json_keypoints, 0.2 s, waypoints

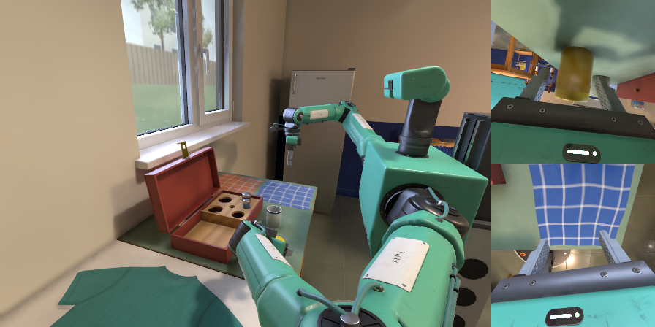R 441 -299 185, 0 0 -100, 15 -99 0, 80. L 391 160 41, -22 -77 -59, 96 -27 -1, 74. Base. Camera 290 775 516, 31 -90 -31, -94 -33 2
{"right": {"points": [441.2, -299.2, 304.9, 433.4, -250.1, 184.8, 448.4, -348.9, 185.0]}, "left": {"points": [418.2, 253.2, 112.3, 436.6, 147.4, 40.9, 345.9, 173.1, 41.9]}, "base": [0.0, 0.0, 0.000]}

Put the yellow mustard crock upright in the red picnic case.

{"right": {"points": [441.2, -299.5, 304.9, 433.4, -250.2, 184.8, 448.4, -349.1, 184.9]}, "left": {"points": [415.1, 238.8, 132.8, 437.1, 146.4, 45.7, 346.4, 171.9, 46.7]}}
